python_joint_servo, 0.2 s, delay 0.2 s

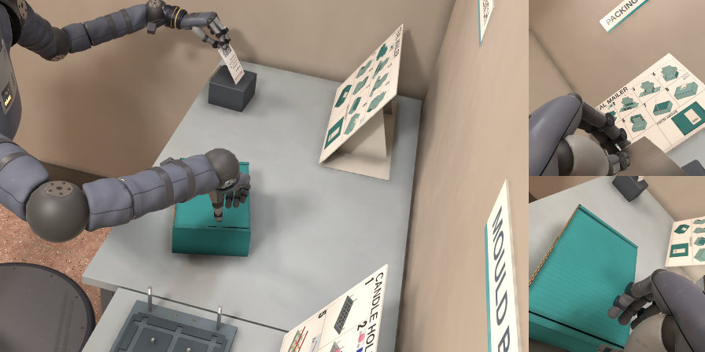R joints 90 50 -98 87 117 -53 -51, 578 -189 897, 6 0 -100, 23 97 2, 30, tips 15 25 124, 21 69 126, 4 69 126, -13 70 122, -27 72 109. L joints 12 46 16 78 111 -47 -66, 607 486 928, 70 -30 -65, -60 26 -76, 0, tips 15 -43 124, 24 -54 125, 7 -54 125, -11 -43 56, -22 -42 51. Torso joints 630. Base. Camera 467 -1247 1838, 14 77 -62, 99 -9 11
right.servo_j([1.578, 0.865, -1.703, 1.513, 2.044, -0.930, -0.887])
right.gripper.move(0.030)
right.move_thumb(0.015, 0.025, 0.124)
right.move_index(0.021, 0.069, 0.126)
right.move_middle(0.004, 0.069, 0.126)
right.move_ring(-0.013, 0.070, 0.122)
right.move_little(-0.027, 0.072, 0.109)
left.servo_j([0.202, 0.810, 0.282, 1.370, 1.929, -0.813, -1.153])
left.gripper.move(0.000)
left.move_thumb(0.015, -0.043, 0.124)
left.move_index(0.024, -0.054, 0.125)
left.move_middle(0.007, -0.054, 0.125)
left.move_ring(-0.011, -0.043, 0.056)
left.move_little(-0.022, -0.042, 0.051)
torso.move(0.630)
base.move(0.000, 0.000, 0.000)

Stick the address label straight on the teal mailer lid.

right.servo_j([1.577, 0.865, -1.703, 1.512, 2.044, -0.929, -0.888])
right.gripper.move(0.029)
right.move_middle(0.004, 0.069, 0.125)
left.servo_j([0.112, 1.024, 0.112, 1.682, 1.640, -0.545, -0.577])
left.move_thumb(0.016, -0.052, 0.121)
left.move_index(0.023, -0.049, 0.123)
left.move_middle(0.006, -0.048, 0.123)
